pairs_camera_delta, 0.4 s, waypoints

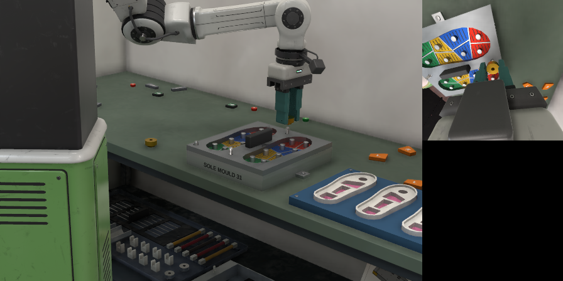R 170 -54 1514, -1 94 33, 73 -22 64, 27. Base. Camera 531, 1 -94 -33

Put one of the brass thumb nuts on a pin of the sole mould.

position x=+0 y=+3 z=+1 rotation rx=+0.0 ry=+0.2 rz=-0.1 grip=-27 | base forward=+0 left=+0 turn_left=+0.0
